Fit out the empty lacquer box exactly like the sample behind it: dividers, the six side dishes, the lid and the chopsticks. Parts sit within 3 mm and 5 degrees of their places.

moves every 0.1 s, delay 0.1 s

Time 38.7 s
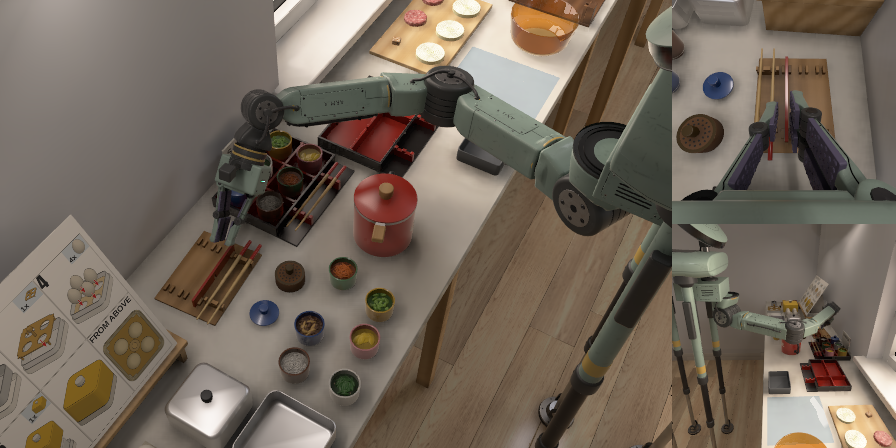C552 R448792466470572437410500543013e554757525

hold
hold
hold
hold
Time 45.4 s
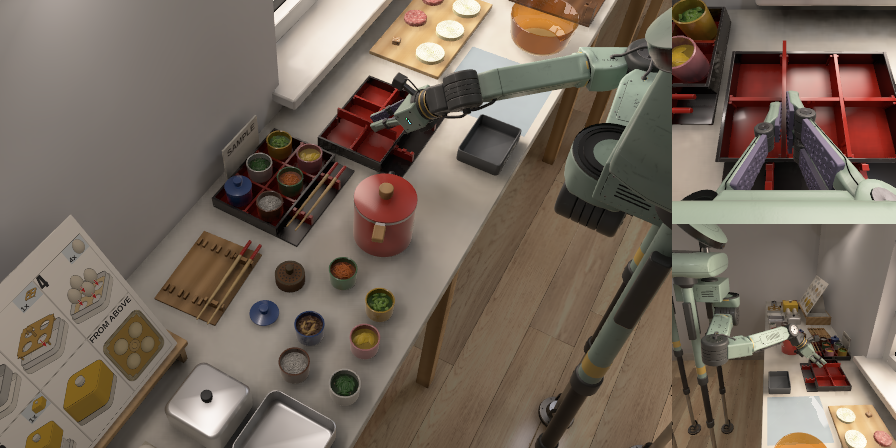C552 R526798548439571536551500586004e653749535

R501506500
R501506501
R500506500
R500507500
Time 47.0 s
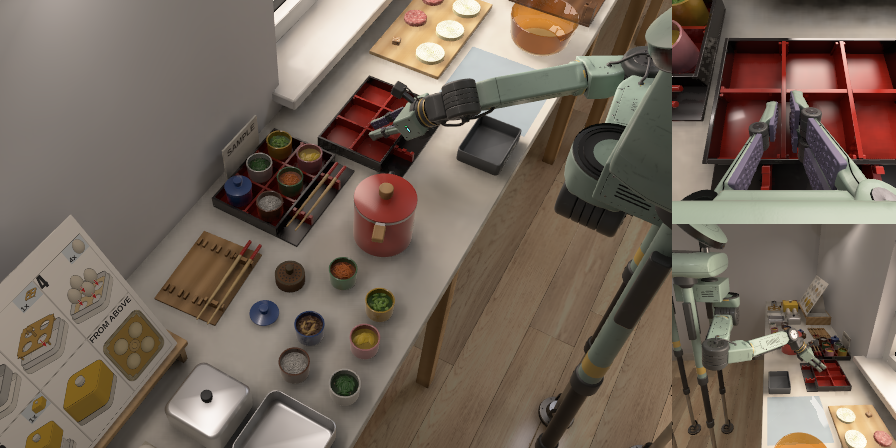C552 R526803548440571536551500586013e653752535

R500479500500500500540e500481501
R500474500500500500540
R500471499500500500540
R500467501500500500540
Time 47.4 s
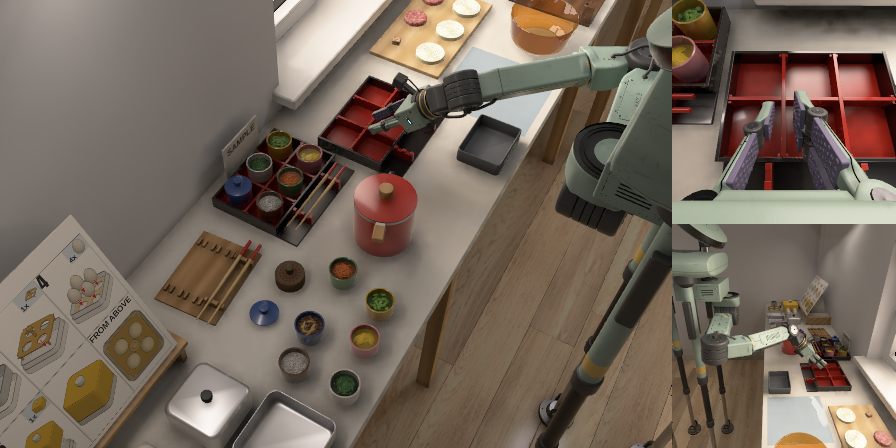C552 R526796548440571535551500586026e653747535

R500475500500500500534
R499484500
R499493500
hold
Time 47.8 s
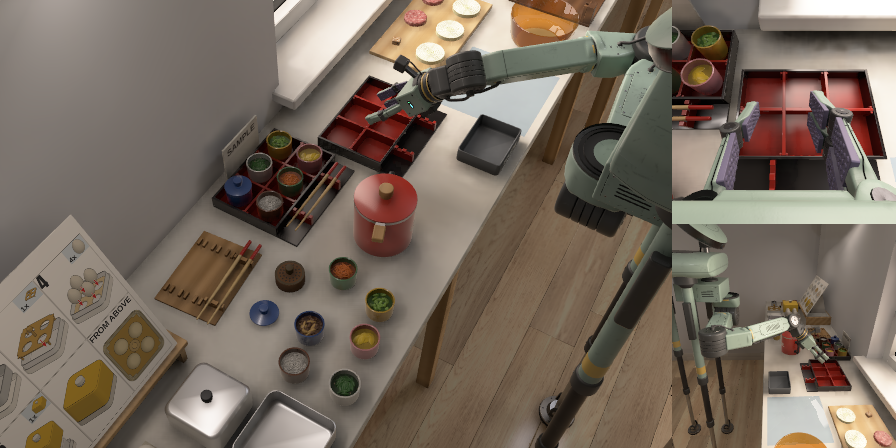C552 R526785548440571536551500586065e653740535

hold
R500500500 B499500500
B492502500
B480506500
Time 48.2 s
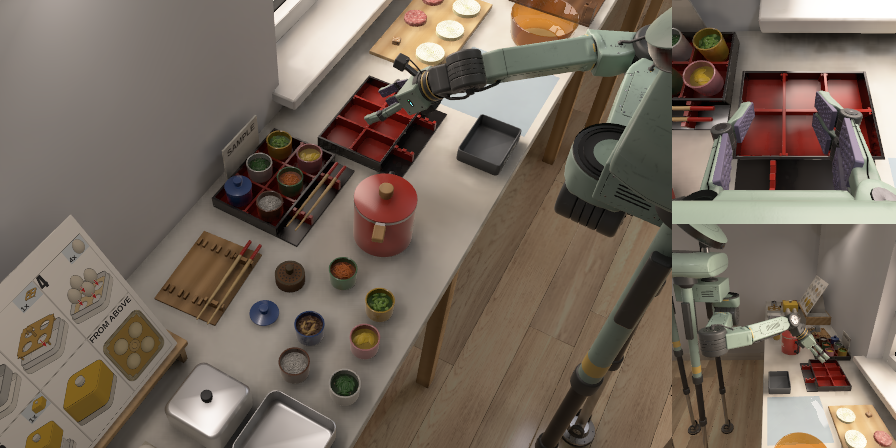C552 R526785548440571536551500586068e654740534

B465511500
B453514500
B444516500
B440517500
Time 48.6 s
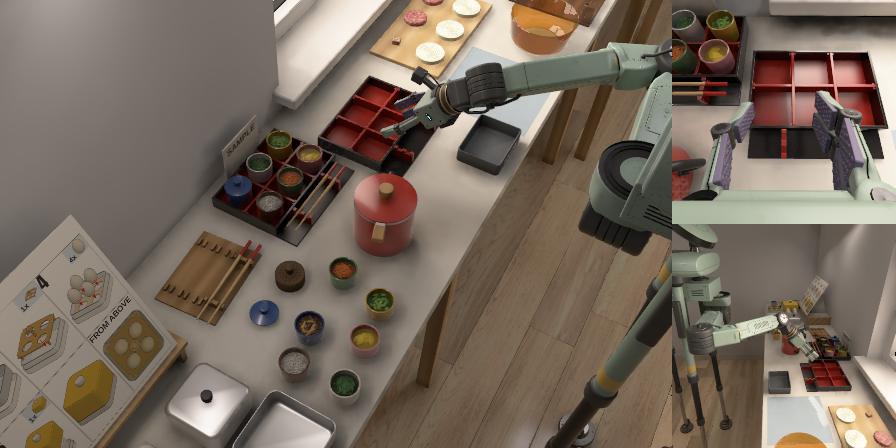C552 R538785534440571536551500586068e665740520

B442517500
B447516500
B456513500
B470509500
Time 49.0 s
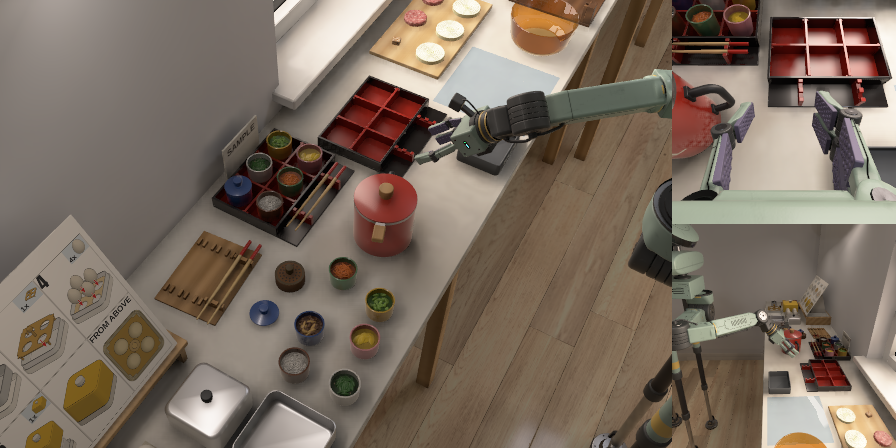C552 R554785516439571536551500586068e681740503

B485504500
hold
hold
hold
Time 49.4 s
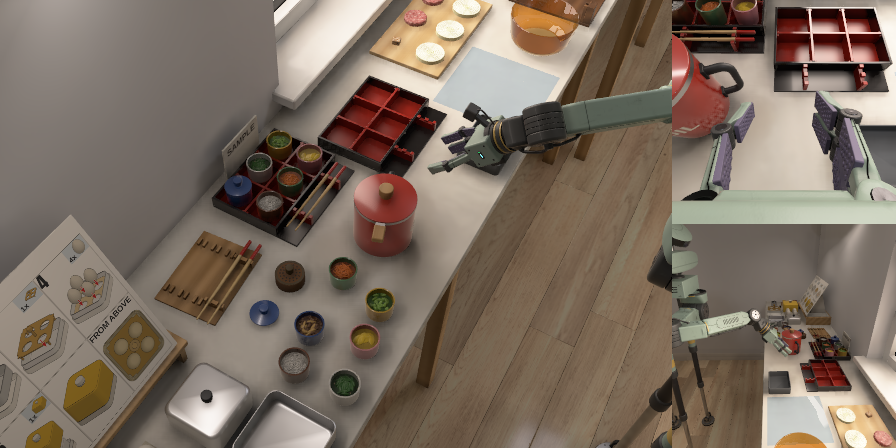C552 R556785514440571536551500586068e683740500

hold
hold
hold
R500492500
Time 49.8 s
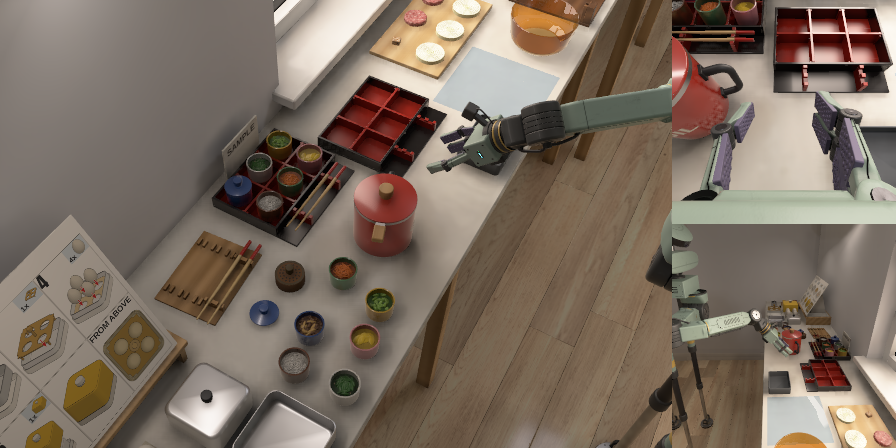C552 R556785514440571536551500586068e683740500

R500482499
R498467496
R495459490
R490458477500497500500
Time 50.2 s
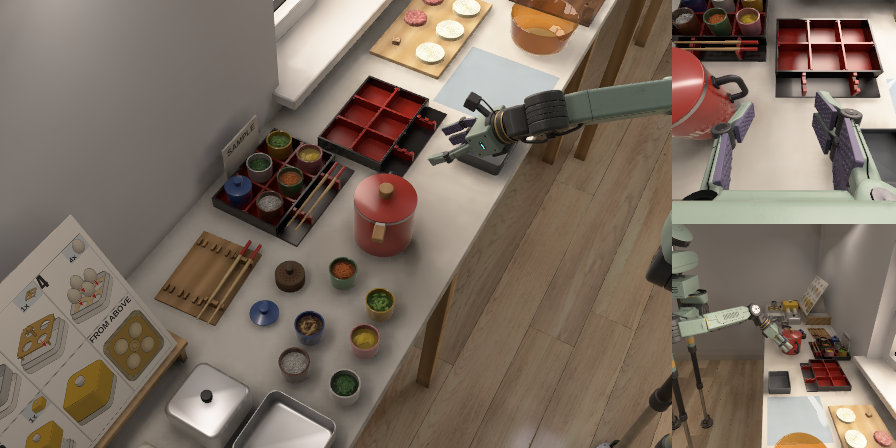C552 R556774512440571536551500586068e682733500

R485464465500493500500
R482477459500488499500
R480487455500483499500e484492506
R479496452500480499500e481497507
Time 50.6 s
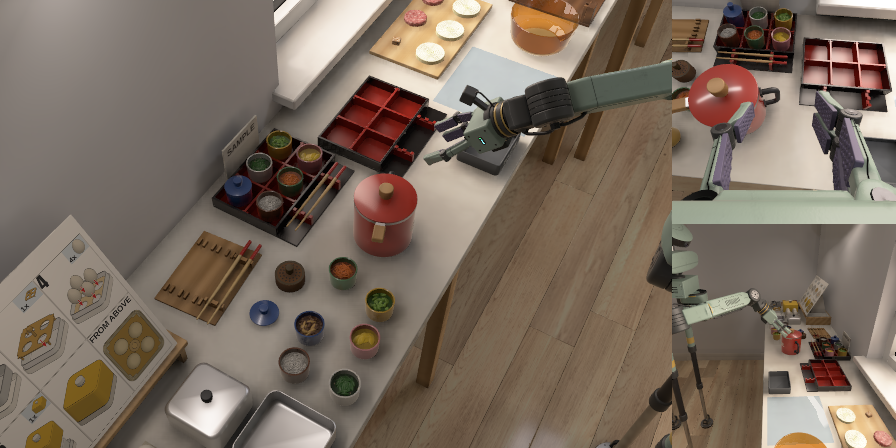C552 R550763499437572529541500591068e678727501

R478499450500479499500e477500509
R478500450499480499500e474501510
R478500449499480499500
R478501448499480499500
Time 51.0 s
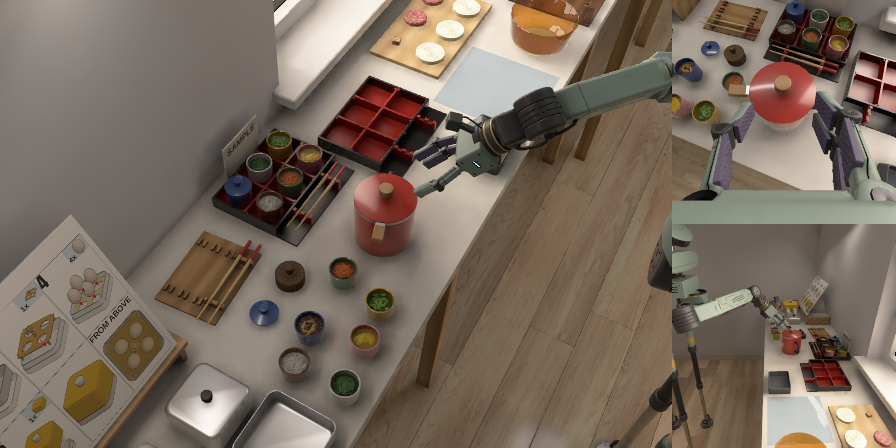C552 R540763476432573507510499599068e665726505

R478501449500480499500
R480501451500480499500
R480502451500480499500
R481508453499482500500
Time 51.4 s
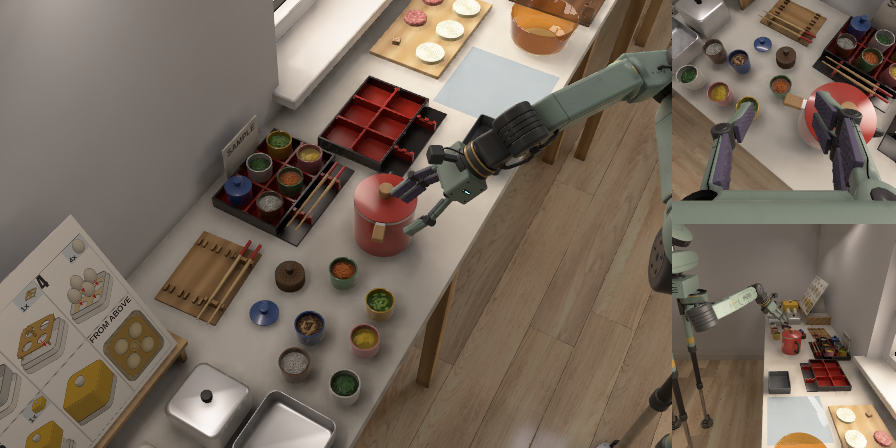C552 R532763455434574488482499598068e649726508

R481517456499484500500
R485532463499490500500
R489543473500496500500
R494549484
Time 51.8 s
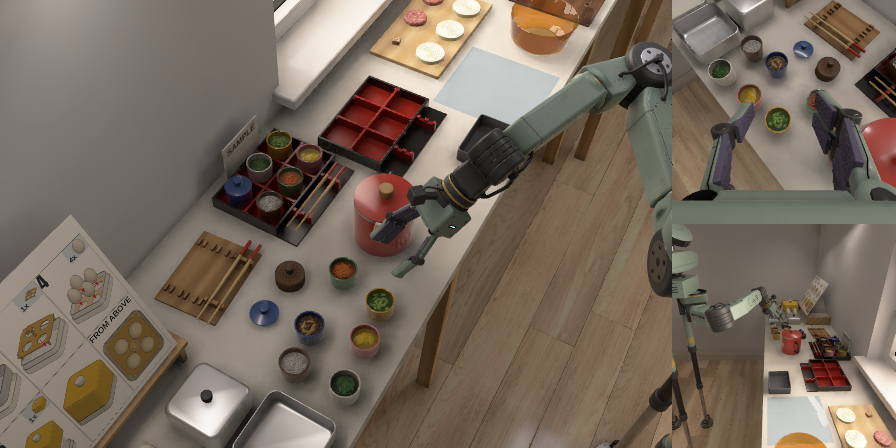C552 R525775440437575478467500594068e635731509

R498546494
R500536499
R501525500
R500512501
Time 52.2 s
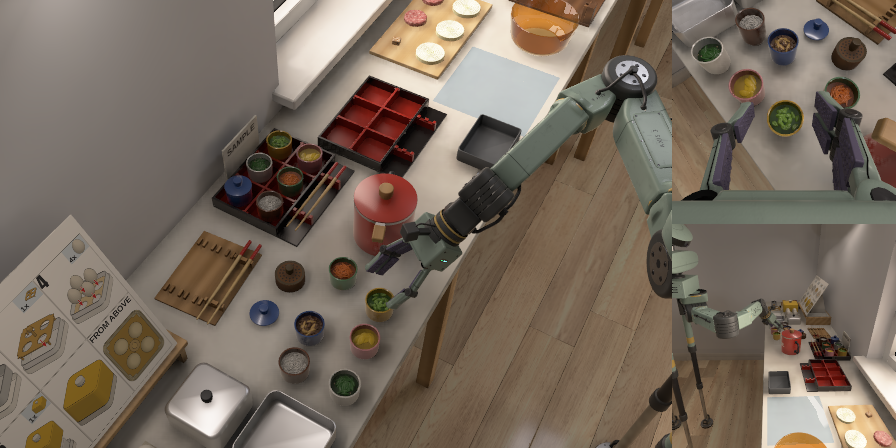C552 R524790438437574478467500594068e632739510

R500504501
hold
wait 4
R500499501
hold
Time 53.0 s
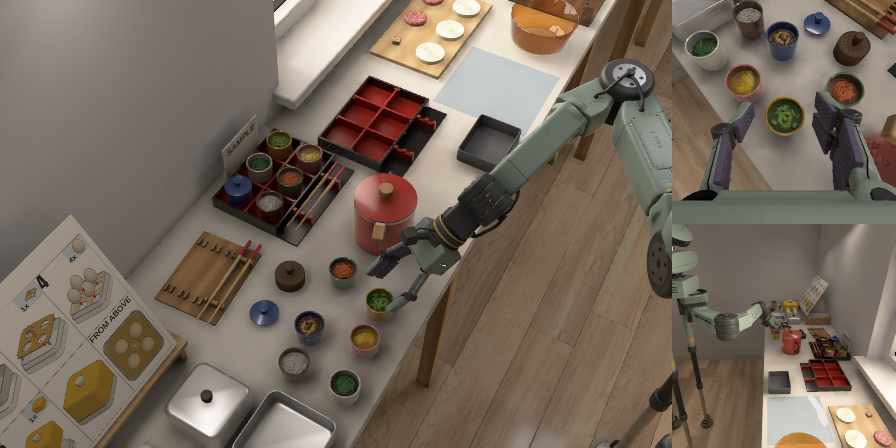C552 R524791438437574478467500594068e632740510

hold
hold
R497505499
R494510498
R493514498
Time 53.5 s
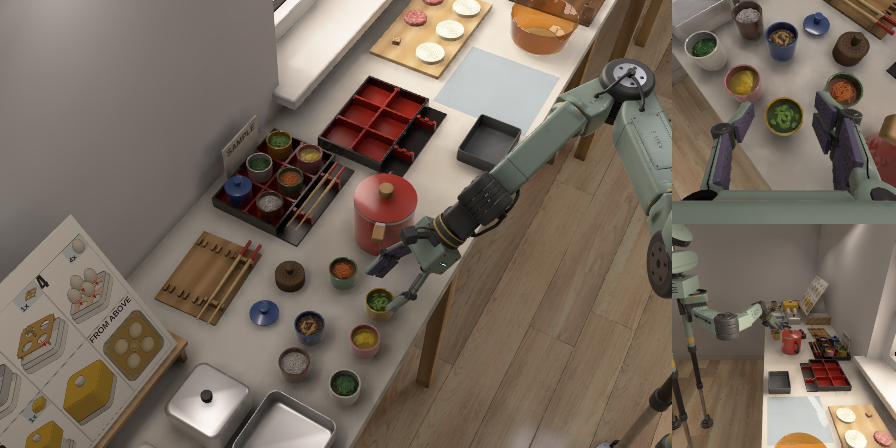C552 R524792438437574478467500594068e631741510

R495515498
R498514499
R499511500
R500507500
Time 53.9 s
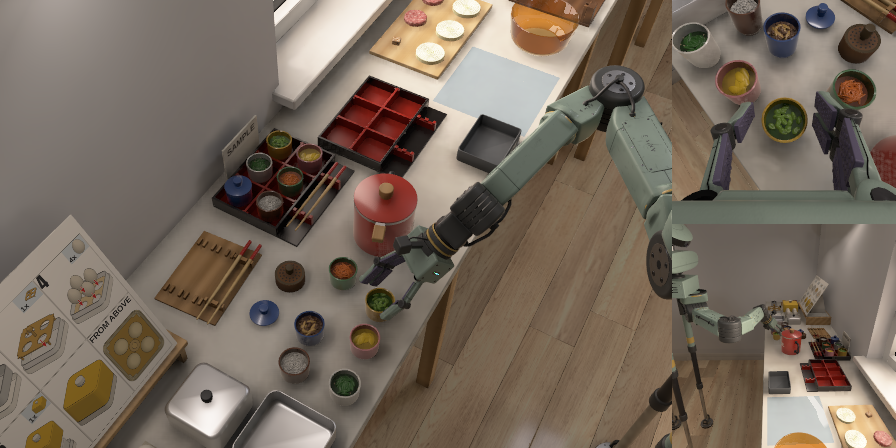C552 R522798437437574478467500594068e629745510

R500503500
hold
R500500500500500500478
hold
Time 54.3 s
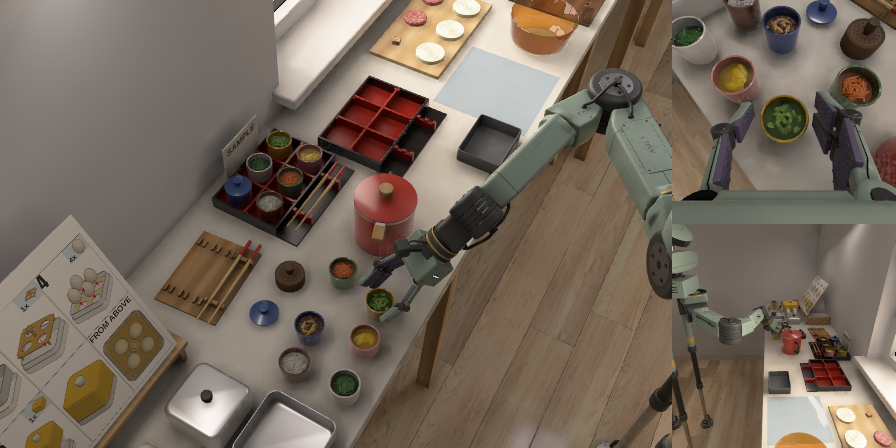C552 R522799437437574478467500594068e629745510

hold
hold
hold
hold
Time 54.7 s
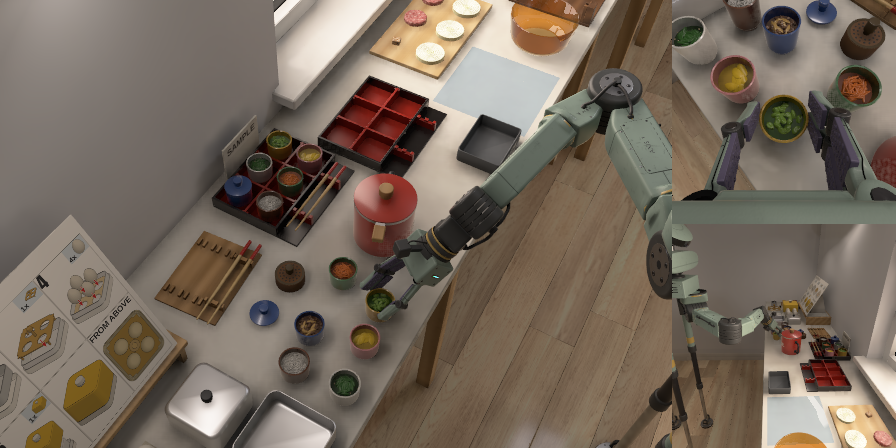C552 R522799437437574478467500594054e629745510

hold
hold
R500491500
R500481500e502484500
R500467500
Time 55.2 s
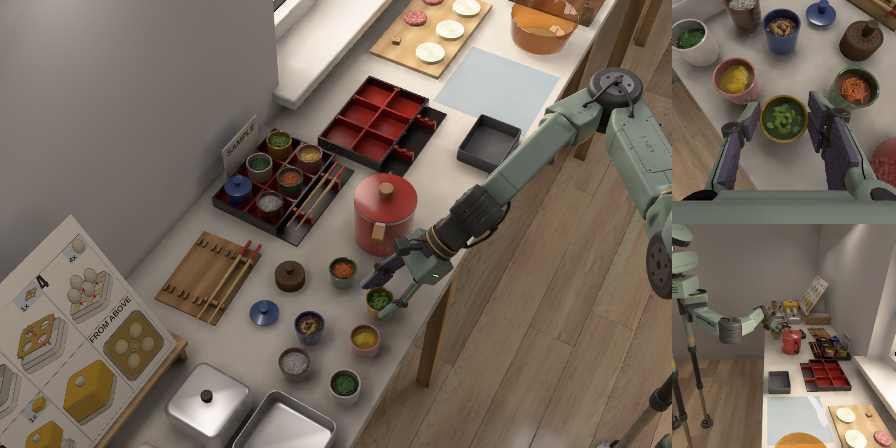C552 R522795437437574478467500594054e629743510

R500457500
R500447501
R500445502
R500445508
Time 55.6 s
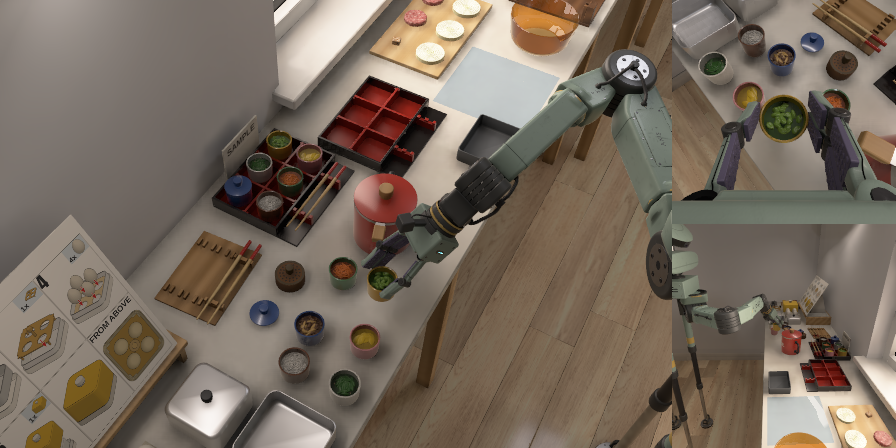C552 R522776438437574478467500594054e631731508

R500448517
R500457532499502500500
R500469544499506500500
R500483553500510500500
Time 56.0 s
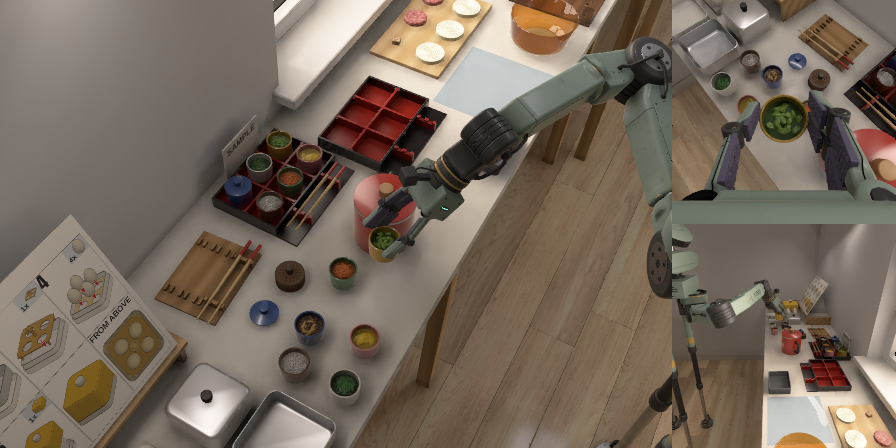C552 R522758449436574480470501595054e638726508

R501493556501513500500
R501498558501516500500
R501500558500517500500
R502500558500517500500
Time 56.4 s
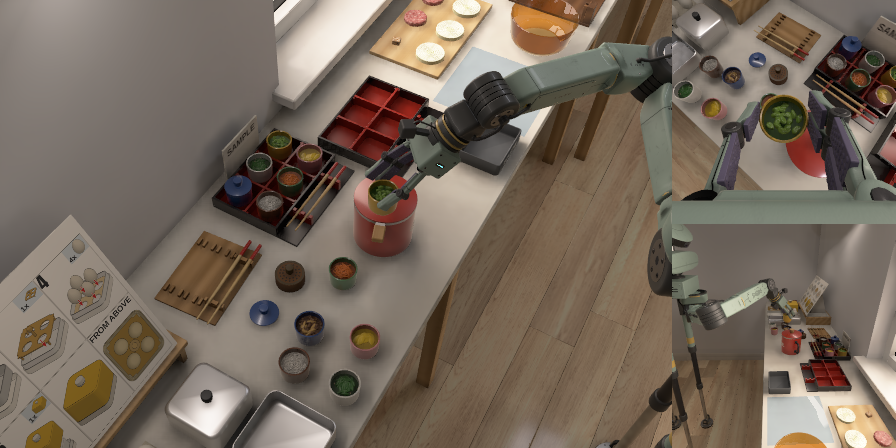C552 R522756473434575493490500600054e646725508

R502500559501517500500
R502500558501517500500
R501500559501517500500
R501500558500517500500
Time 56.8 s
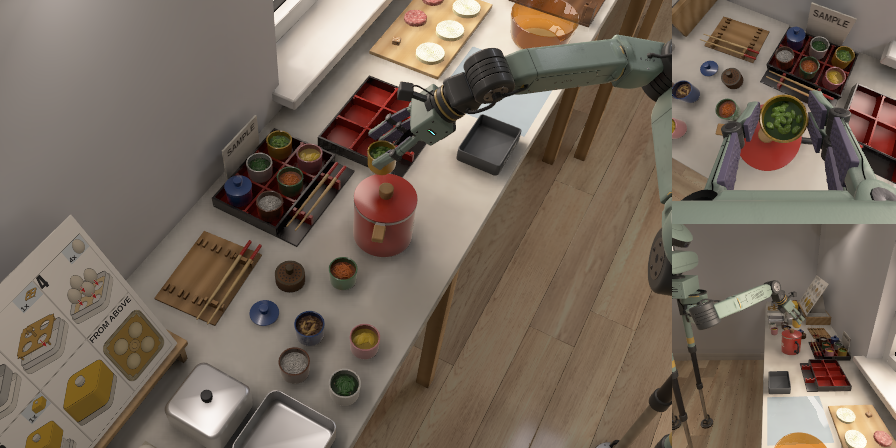C552 R523756496434575509514500599054e651724507

R502499559500517501500
R502500559500517501500
R502500559501517500500
R502500558501517500500
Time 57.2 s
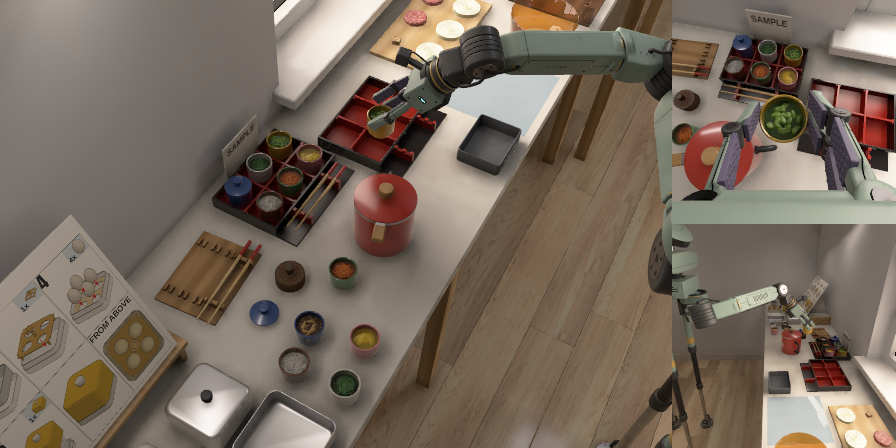C552 R524756521438575524537500593054e651723507

R502499557501517500500
R502499557501517500500
R501499557501517500500
R501500558501517500500
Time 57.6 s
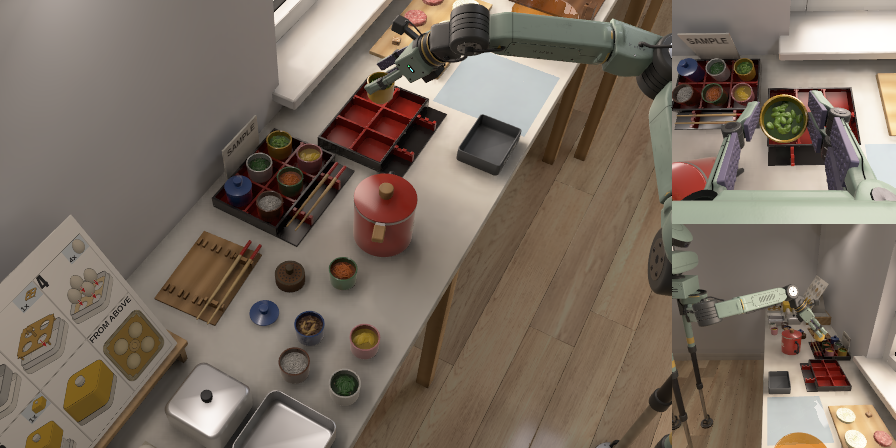C552 R525756545446575539558500582054e646722507

R501500557500516500500
R502502556500515500500
R501506556501514500500
R501517550501510500500
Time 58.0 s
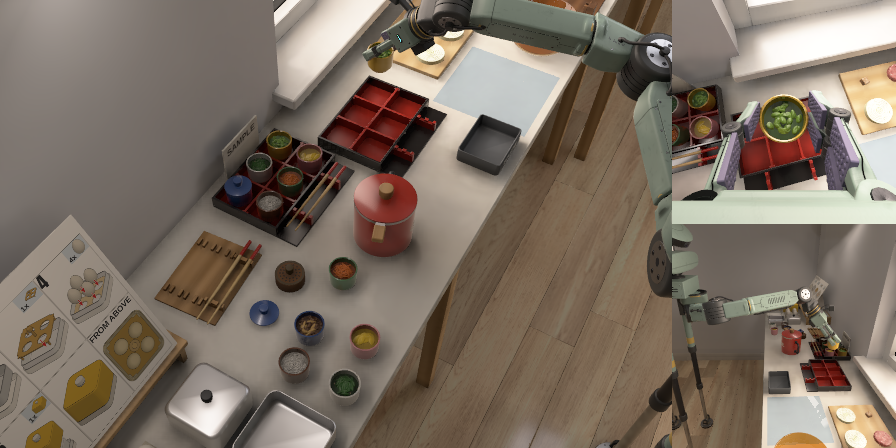C552 R525757568455575549574500567054e637724507

R500530543501506501500
R500544531
R499552517
R499553506
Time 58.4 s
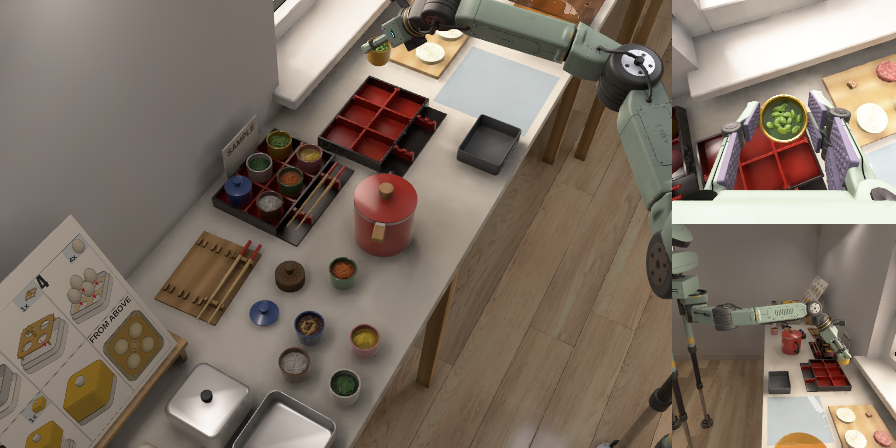C552 R526773582458574552578500563054e632733509

R499548501
R500536499
R500524498
R500511498
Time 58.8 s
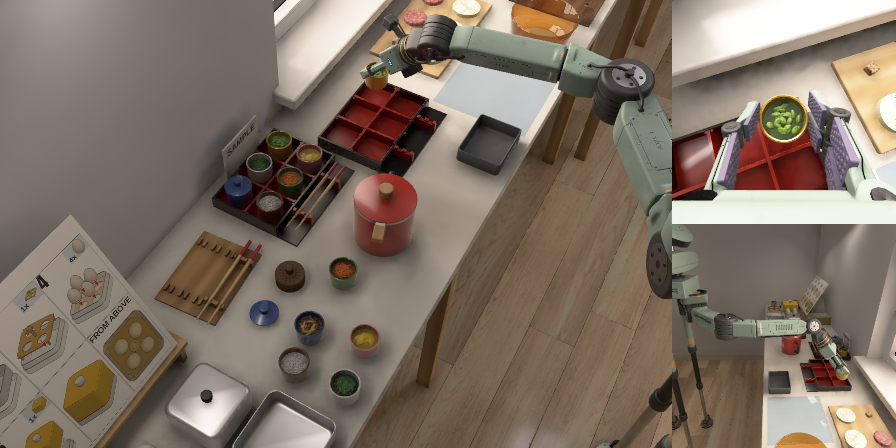C552 R526789582457574552577500563054e632741510

R500504499
hold
hold
R500505500
R500511500
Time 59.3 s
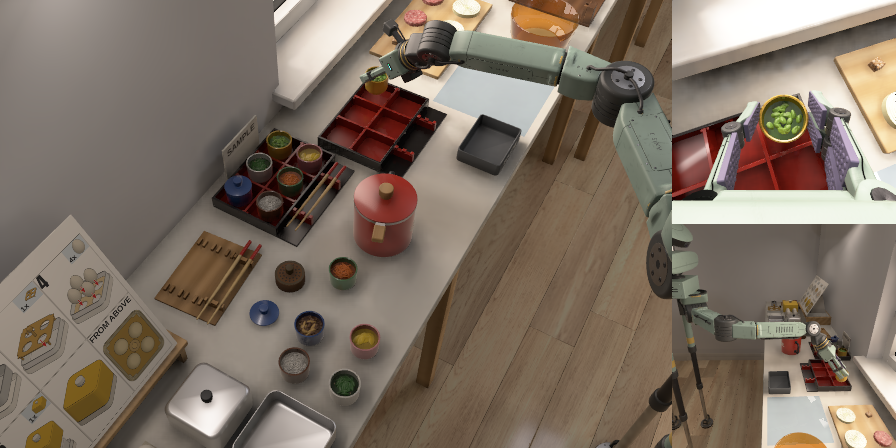C552 R526790582457574552577500563054e632741510

R500516500
R500515500
R500513500
R500509500
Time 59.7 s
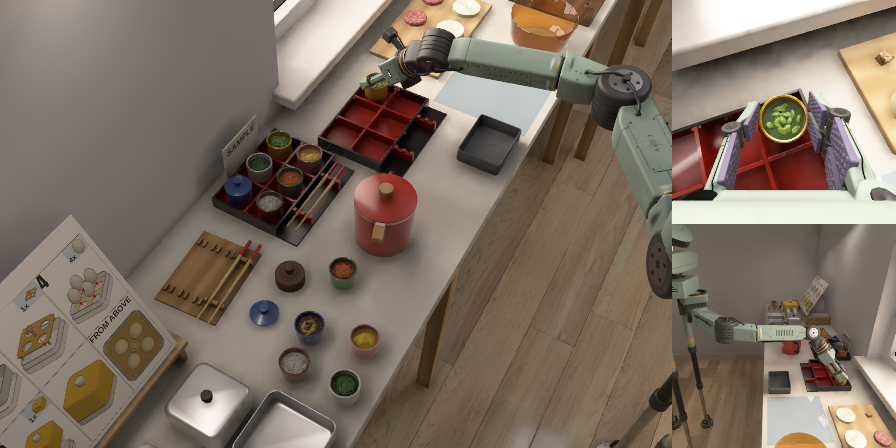C552 R525796582457574552577500563054e632744510

hold
R500501500
hold
hold
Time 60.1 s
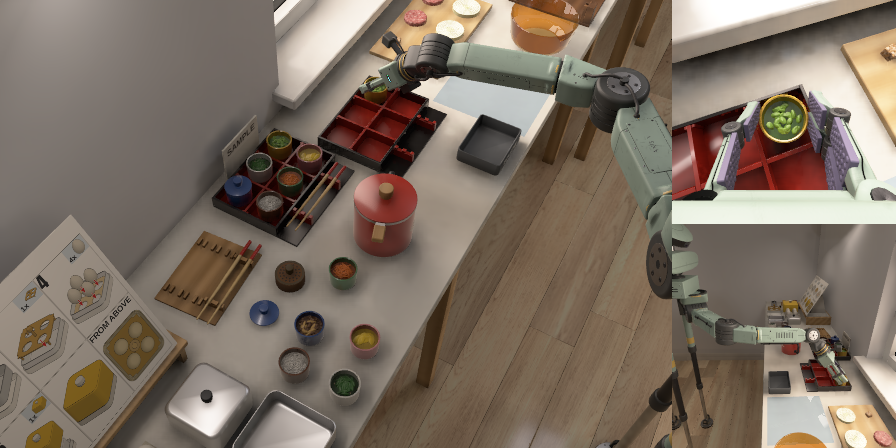C552 R525798582457574552577500563054e632745510

hold
hold
R500500500500500500510
R500500500500500500509
hold
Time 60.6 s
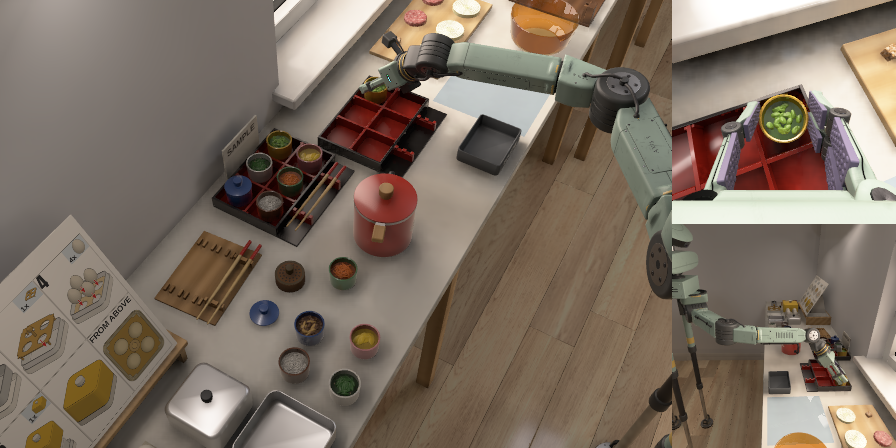C552 R525798582457574552577500563058e632745510

hold
R501499500
R501492500
R500484499500500500505
